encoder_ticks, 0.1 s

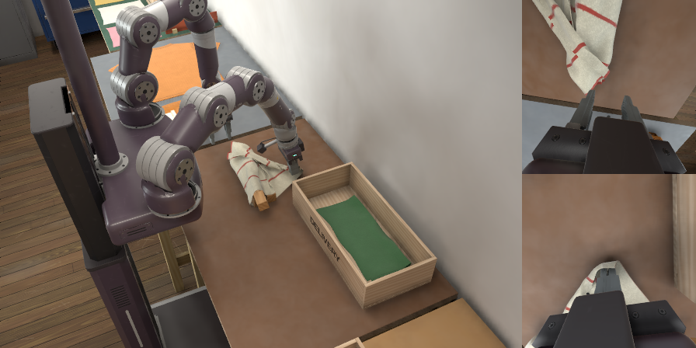R joints -34 70 16 62 -11 26 46, 495 85 827, 15 0 -99, -3 -100 0, 2. L joints 20 20 53 107 -32 0 -77, 304 280 897, 1 1 -100, -100 -2 -1, 50. Torso joints 803. Base. Camera -11 -1060 1923, 24 71 -66, 93 -37 -6
1657,2841,2231,2751,1920,2341,2571,2,2279,2271,2646,3262,1683,2052,1170,50,803,0,0,2048

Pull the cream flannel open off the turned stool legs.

1657,2841,2231,2751,1920,2341,2571,1,2255,2269,2676,3230,1763,2057,1256,50,803,0,0,2048
